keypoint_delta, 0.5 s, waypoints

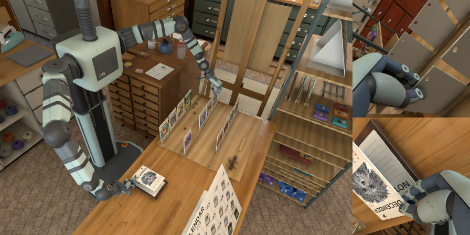R -158 979 561, 50 14 86, -6 99 -13, 0, tips 13 37 103, 20 46 105, 6 46 105, -8 29 53. L 296 916 1156, 9 99 -6, -87 11 48, 0, tips 13 -31 105, 20 -44 106, 6 -43 106, -9 -34 55. Base. Camera 1048, 3 71 71, 100 -4 0

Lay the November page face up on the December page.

R500517501500496500500505499t502517492i498491496m498492496r500500500 L500500500496501502504500498t502485494i498506497m499509495r500500496 B500500500
